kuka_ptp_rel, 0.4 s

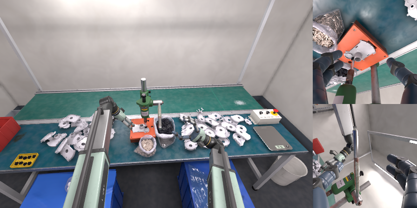R joints 24 66 123 114 -110 -93, 555 -164 325, 21 85 49, 13 -52 85, 85, tips 0 -51 146, 12 50 147, -12 50 147. L joints 4 89 202 19 -75 -145, 732 142 188, 25 -30 -92, 74 67 -2, 85, tips 0 52 145, 12 -51 147, -12 -50 147. Torso joints 670. Camera 46 -6 901, 77 -5 -63, -7 -100 0

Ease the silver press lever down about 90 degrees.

END
